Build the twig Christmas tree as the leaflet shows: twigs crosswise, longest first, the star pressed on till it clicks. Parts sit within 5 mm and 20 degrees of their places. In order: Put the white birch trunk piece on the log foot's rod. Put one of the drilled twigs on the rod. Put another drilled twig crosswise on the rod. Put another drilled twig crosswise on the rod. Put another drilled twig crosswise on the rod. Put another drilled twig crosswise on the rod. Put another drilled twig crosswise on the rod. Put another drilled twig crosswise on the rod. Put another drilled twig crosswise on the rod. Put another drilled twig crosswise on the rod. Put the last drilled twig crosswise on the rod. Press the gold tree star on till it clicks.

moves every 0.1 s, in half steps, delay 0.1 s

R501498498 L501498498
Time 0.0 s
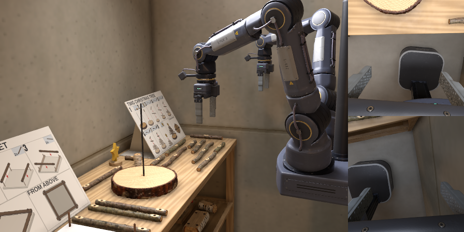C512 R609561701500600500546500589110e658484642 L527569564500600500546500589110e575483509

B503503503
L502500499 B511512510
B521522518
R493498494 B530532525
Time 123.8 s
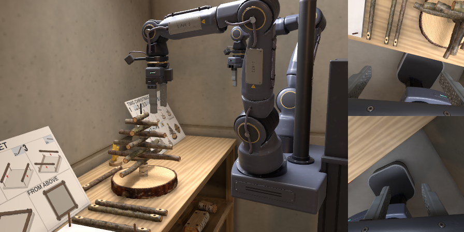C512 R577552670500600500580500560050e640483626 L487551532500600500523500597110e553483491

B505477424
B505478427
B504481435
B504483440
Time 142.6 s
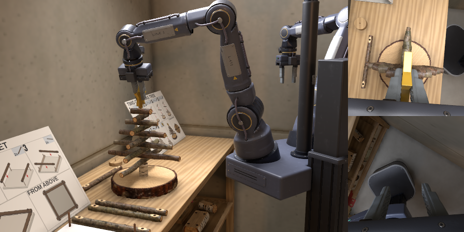C512 R634552686500600500597500523050e674483620 L469550577511594533594501465012e536482540

L500500500
L502494501
L502492501
hold
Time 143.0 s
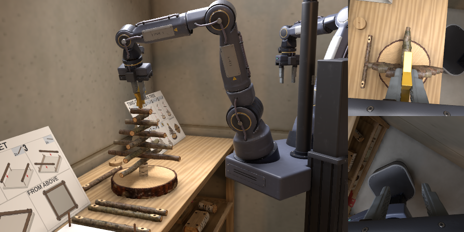C512 R634552686500600500597500523050e674484620 L468550577512594532594500465012e537482540

hold
L502498499
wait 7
L502498499500500500522
hold
hold
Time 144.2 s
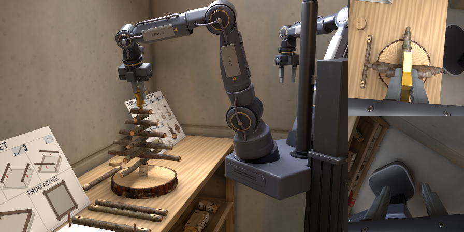C512 R634552686500600500597500523050e674483620 L468550577512594532594500465012e537482540

hold
hold
hold
hold
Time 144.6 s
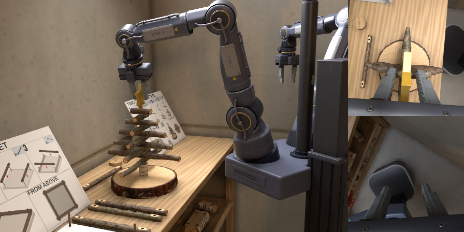C512 R634552686500600500597500523050e674483620 L469550577512594532594500465034e537482540

L500478500
L500442500
L513418506
L532410511
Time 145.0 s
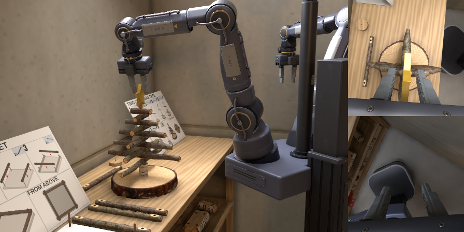C512 R634552686500600500597500523050e674483620 L469542577512594532594500465034e537482540

L559430518
L586464527500500500526
L601486533
L605494534
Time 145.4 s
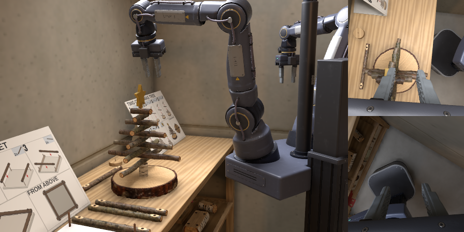C512 R634552686500600500597500523050e674483620 L486530583511594532594500465034e550482532

L599496532
L589498530
L572498523
L552498516
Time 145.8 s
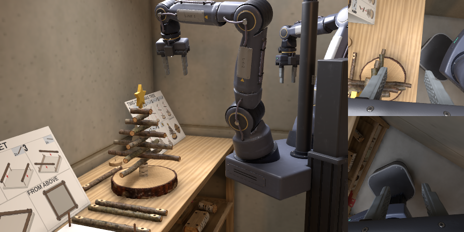C512 R634552686500600500597500523050e674483620 L505530590511594532594501466060e560484524

L527498507
hold
hold
hold
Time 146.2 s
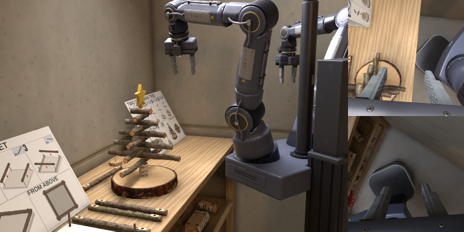C512 R634552686500600500597500523050e674483620 L509530591512594532594500465060e562484523

L500500500
hold
hold
hold
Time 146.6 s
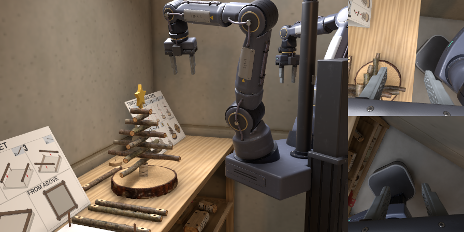C512 R634552686500600500597500523050e674483620 L509530591512594532594500465060e562484523

hold
hold
hold
hold
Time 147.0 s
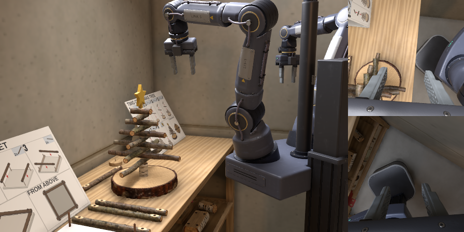C512 R634552686500600500597500523050e674483620 L509530591512594532594500465060e562484523

done
